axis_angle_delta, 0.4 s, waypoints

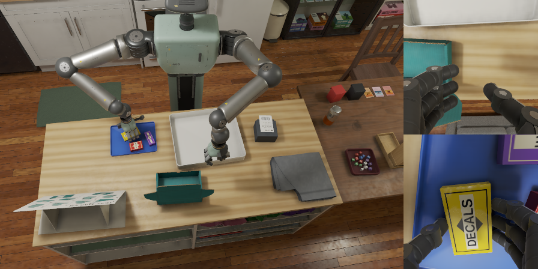R 290 -333 22, 1 0 -100, 90 43 1, 53, tips 0 -37 145, 23 33 147, 0 33 147, -23 34 147. L 582 121 258, 1 1 -100, 0 100 1, 31, tips 0 25 145, 23 -23 146, 0 -24 147, -23 -24 147. Base. Camera 1195 -40 1584, -49 7 -87, 6 100 4

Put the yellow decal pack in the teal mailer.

right position: -0.1 0.0 0.7; rotation: 0.10 0.97 -0.20 0.2; gripper: 3.7; thumb: 0.0 1.0 -0.2; index: 0.0 -0.5 -0.1; middle: 0.0 -0.4 -0.1; ring: 0.0 -0.4 -0.1
left position: 0.0 0.0 0.0; gripper: 3.1; thumb: 0.0 0.0 0.0; index: 0.0 0.1 0.0; middle: 0.0 0.0 0.0; ring: 0.0 0.0 0.0
base: 0.0 0.0 0.0
